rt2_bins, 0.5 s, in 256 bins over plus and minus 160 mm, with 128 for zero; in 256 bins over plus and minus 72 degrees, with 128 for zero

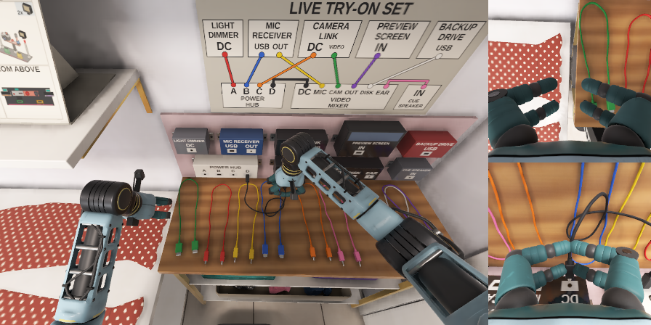R 526 -136 69, 5 0 -100, 0 100 0, 0, tips 19 -5 108, 19 7 109, -19 11 108, -19 -11 108. L 437 271 107, 37 0 -93, 0 -100 0, 28, tips 19 22 109, 19 -22 109, -19 -22 109, -19 22 109. Base. Head 0 49. Camera 132 0 671, 66 0 -75, 0 -100 0

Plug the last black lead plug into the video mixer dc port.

0 138 128 128 128 127 128 255 128 128 128 128 128 128 128 128 128 128 128 128 128 128 128 128 128 128 192 128 128 128 128 128 128 128 128 128 128 128 128 128 128 128 128 128
